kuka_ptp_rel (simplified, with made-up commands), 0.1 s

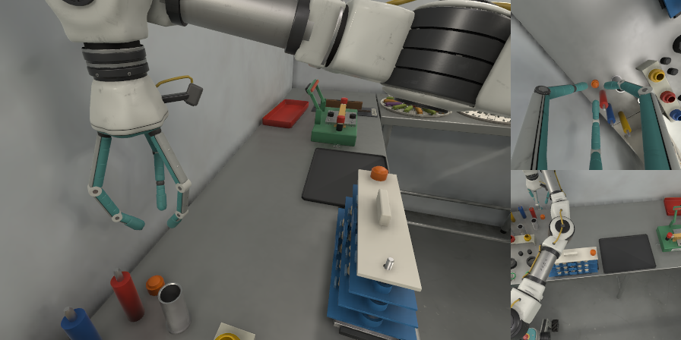R joints 99 29 -74 49 -100 103 81, 733 -219 156, 2 0 -100, -47 88 -1, 39, tips 0 -26 199, 23 12 199, -22 13 200. Torso joints 262. Base. Camera 474 -6 414, 35 -78 -52, -92 -40 -2

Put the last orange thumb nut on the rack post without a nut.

PTP_REL {A1 -0.24, A2 -0.62, A3 -0.10, A4 -1.02, A5 -0.15, A6 -0.52, A7 -0.39}
GRIP(38.7)
